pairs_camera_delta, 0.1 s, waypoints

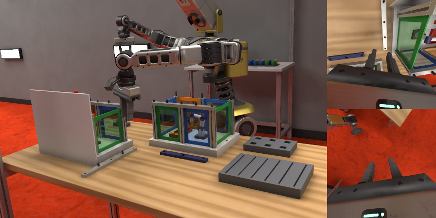R -213 -288 1891, 7 97 24, -98 11 -19, 39. L -135 24 1226, -1 94 35, -63 -28 72, 29. Base. Camera 477, -7 -97 -24

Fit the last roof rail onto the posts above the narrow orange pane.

R: position x=+0 y=+0 z=+1 rotation rx=+0.4 ry=-0.4 rz=+0.0 | L: position x=-47 y=+45 z=-1 rotation rx=-0.2 ry=-16.8 rz=-2.3 | base forward=+0 left=+0 turn_left=+0.0
